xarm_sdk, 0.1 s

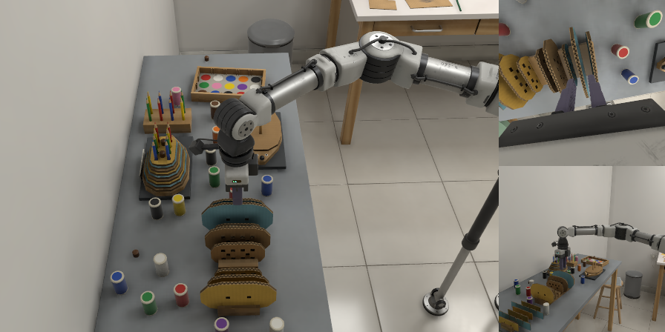R 885 52 153, 0 -1 -100, -1 -100 1, 23. Base. Camera 889 809 1032, -3 -69 -72, -100 4 0
arm.set_servo_cartesian([885.0, 51.7, 153.1, 179.5, 0.1, -0.8])
arm.set_gripper_position(178)
base.move(0.0, 0.0, 0.0)

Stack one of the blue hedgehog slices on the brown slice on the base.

arm.set_servo_cartesian([886.0, 51.6, 144.1, 180.0, 0.1, -0.8])
base.move(-0.1, 0.0, 0.0)
